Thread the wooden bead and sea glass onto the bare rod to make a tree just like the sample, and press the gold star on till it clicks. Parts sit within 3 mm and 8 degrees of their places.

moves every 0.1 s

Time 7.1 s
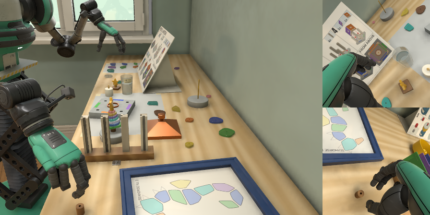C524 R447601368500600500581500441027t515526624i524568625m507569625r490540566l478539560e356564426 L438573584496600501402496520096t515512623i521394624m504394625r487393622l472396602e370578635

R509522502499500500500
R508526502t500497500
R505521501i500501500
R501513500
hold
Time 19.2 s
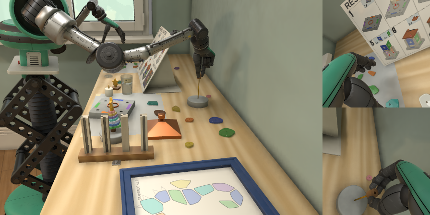C524 R539586527500600500543500590009t515534624i523560625m506557625r490543556l478542551e453560488 L433573648496600498405496468096t515512623i521394624m504394625r487393622l472396602e349578657

R500505500
R500505500
R500505500
R500505500
R500506500
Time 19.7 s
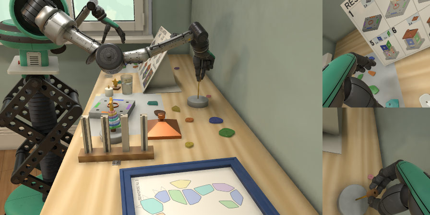C524 R539589528500600500543500590009t515534624i523560625m506557625r490543556l478542551e453561488 L433573648496600498405496468096t515512623i521394624m504394625r487393622l472396602e349578657

R500506500
R500505500
R499505500
R499506500
R500506500
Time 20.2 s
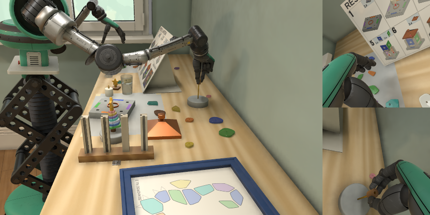C524 R539592528500600500543500590009t515534624i523560625m506557625r490543556l478542551e452562488 L433573648496600498405496468096t515512623i521394624m504394625r487393622l472396602e349578657

R500505500
R500505500
R500505500
R500505500
R500505500
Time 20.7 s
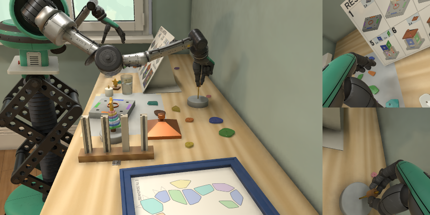C524 R539595528500600500543500590009t515534624i523560625m506557625r490543556l478542551e452563489 L433573648496600498405496468096t515512623i521394624m504394625r487393622l472396602e349578657

R500505500
R499505500
R499506500
R500506500
R500505500
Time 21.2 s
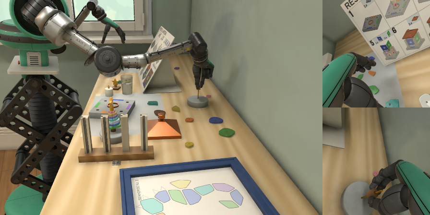C524 R539598528500600500543500590009t515534624i523560625m506557625r490543556l478542551e451564489 L433573648496600498405496468096t515512623i521394624m504394625r487393622l472396602e349578657

R500505500
R500505500
R500505500
R500505500
R500505500
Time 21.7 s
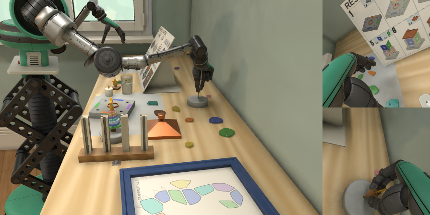C524 R539601528500600500543500590009t515534624i523560625m506557625r490543556l478542551e451564489 L433573648496600498405496468096t515512623i521394624m504394625r487393622l472396602e349578657

R500505500
R500505500
R500506500
R499506500
R499505500
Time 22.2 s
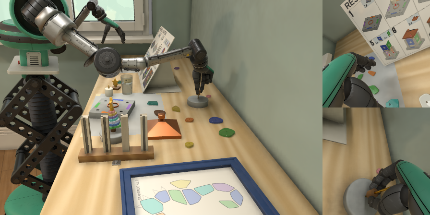C524 R539604528500600500543500590009t515534624i523560625m506557625r490543556l478542551e451565489 L433573648496600498405496468096t515512623i521394624m504394625r487393622l472396602e349578657

R500505499
R500506500
R500505500
R500505500
R500505500
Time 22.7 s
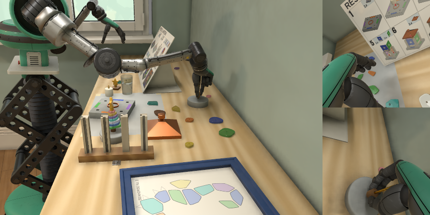C524 R539607528500600500543500590009t515534624i523560625m506557625r490543556l478542551e450566490 L433573648496600498405496468096t515512623i521394624m504394625r487393622l472396602e349578657

R500506500
R500505499
R499505500
R500505500
R500506500
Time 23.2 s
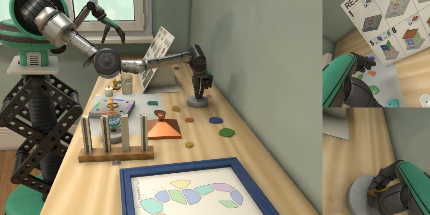C524 R539609528500600500543500590009t515534624i523559625m506557625r490543556l478542551e450566490 L433573648496600498405496468096t515512623i521394624m504394625r487393622l472396602e349578657

R500499500
hold
hold
hold
hold
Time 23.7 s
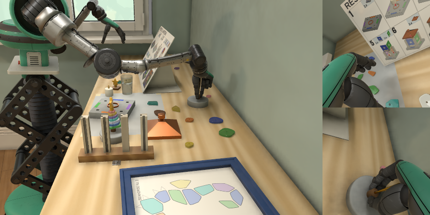C524 R539609528500600500543500590009t515534624i523560625m506557625r490543556l478542551e450566490 L433573648496600498405496468096t515512623i521394624m504394625r487393622l472396602e349578657

hold
R500500500t500504499i500498500m500498499
Rt500501500i500499500m500499500
Rt500499500i500501500m500501500
Rt500499500i500502500m500502500
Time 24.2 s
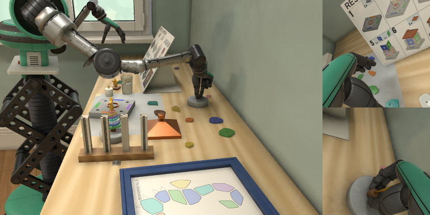C524 R539609528500600500543500590011t515533624i523560625m506558625r490543556l478542551e450566490 L433573648496600498405496468096t515512623i521394624m504394625r487393622l472396602e349578657

Rt500498500i500503500m500503500
Rt500497500i500503500m500503500
Rt500495500i500505500m500507500r500499502l500499501
Ri500503500r500498506l501498505
Ri500502500r500499505l500499503
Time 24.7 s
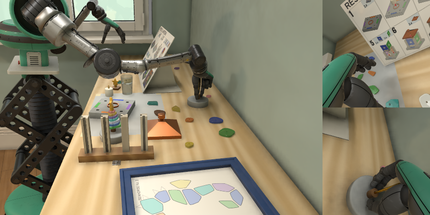C524 R539609528500600500543500590023t515528624i523566625m506565625r490542558l478541553e450566490 L433573648496600498405496468096t515512623i521394624m504394625r487393622l472396602e349578657

Rm500502500r500499503l501499505
Ri500501500r500500502l501499504
Rr500500502
Rr500500502l500500502
Rr500500502l500500501
Rr500500502
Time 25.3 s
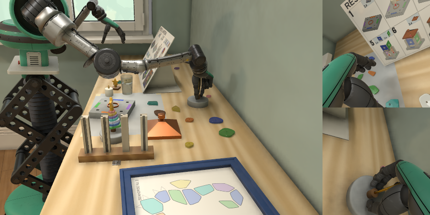C524 R539609528500600500543500590025t515527624i523567625m506567625r490541564l479539559e450566490 L433573648496600498405496468096t515512623i521394624m504394625r487393622l472396602e349578657

R500494500r500500502
R500481500
R500466500t500495500i500505500m500505500r500499501
R500455499t500489500i500511500m500511500
R500449498500501500500t500485500i500515500m500515500
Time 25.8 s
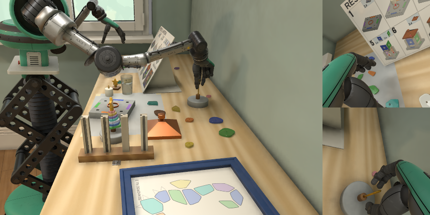C524 R539594527501600500543500590040t515519624i523575625m506575625r490540566l479539559e451564489 L433573648496600498405496468096t515512623i521394624m504394625r487393622l472396602e349578657

R500446496500502500500
R502456491500506500500
R503476483500513500500
R505494477500518501500
R505505475500519501500
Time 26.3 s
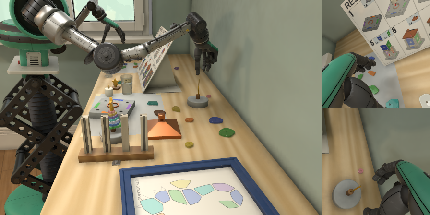C524 R541580520500600500561500579057t515511624i523583625m506583625r490540566l479539559e452560484 L433573648496600498405496468096t515512623i521394624m504394625r487393622l472396602e349578657

R505509475500519500500
R505510475500519499500
R505509475500519500500
R505509475500519500500
R505510475500519500500
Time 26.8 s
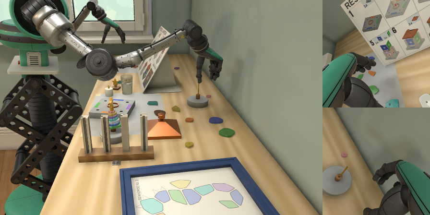C524 R543585506500600500584500554057t515511624i523583625m506583625r490540566l479539559e447564478 L433573648496600498405496468096t515512623i521394624m504394625r487393622l472396602e349578657

R505510475500519500500
R505509475500519500500
R505509475499519500500
R505509475499519500500
R505509475500519499500
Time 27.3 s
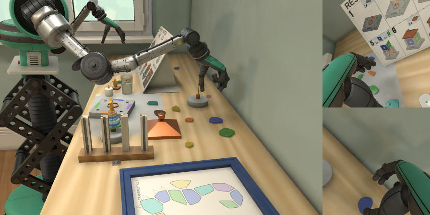C524 R546590493500600500598500522057t515511624i523583625m506583625r490540566l479539559e444566475 L433573648496600498405496468096t515512623i521394624m504394625r487393622l472396602e349578657

R505510475500519499500
R505510475499519500500
R505509475499519500500
R505509475500519500500
R505509475500519500500
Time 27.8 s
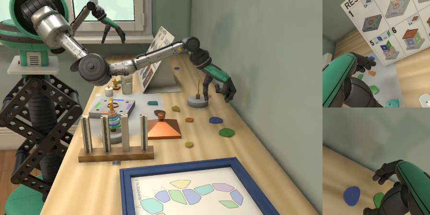C524 R549595479500600501599500487057t515511624i523583625m506583625r490540566l479539559e442567474 L433573648496600498405496468096t515512623i521394624m504394625r487393622l472396602e349578657

R505509475499519500500
R505509475499519500500
R505509475499519500500
R505509476499519500500
R505508477499518500500
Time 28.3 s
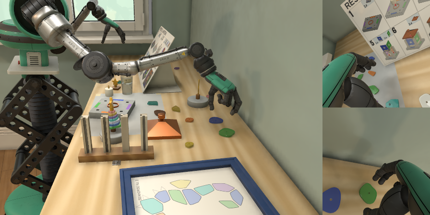C524 R551600466500600500589500454057t515511624i523583625m506583625r490540566l479539559e445566476 L433573648496600498405496468096t515512623i521394624m504394625r487393622l472396602e349578657

R504507480500515499500
R503505484500511499500
R501503490499508500500
R500501496
R500500499
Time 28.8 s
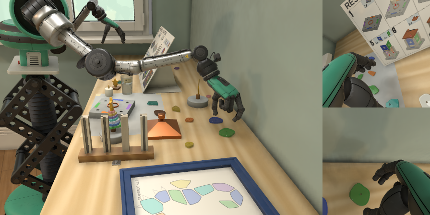C524 R552602461500600500581500441057t515511624i523583625m506583625r490540566l479539559e447564478 L433573648496600498405496468096t515512623i521394624m504394625r487393622l472396602e349578657

hold
hold
R503506499500503500500
R506514499500506500500
R507520500500507500500
R506523499500506500500
